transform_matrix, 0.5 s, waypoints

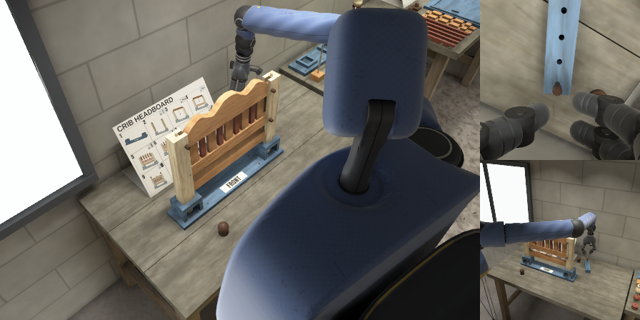R 968 -446 842, 7 7 -100, -58 81 1, 20, tips 0 -22 177, 15 21 178, -15 21 178. Base. Camera -132 321 1889, 55 -39 -74, -57 -82 1
matrix: -0.809 -0.584 0.070 0.968 -0.580 0.812 0.068 -0.446 -0.096 0.014 -0.995 0.842; gripper: 0.020; thumb: 0.000 -0.022 0.177; index: 0.015 0.021 0.178; middle: -0.015 0.021 0.178
base: 0.000 0.000 0.000

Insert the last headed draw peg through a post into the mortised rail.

matrix: -0.830 -0.556 -0.030 0.977 -0.557 0.829 0.053 -0.451 -0.005 0.061 -0.998 0.815; gripper: 0.021; index: 0.015 0.022 0.178
base: 0.000 0.000 -0.001
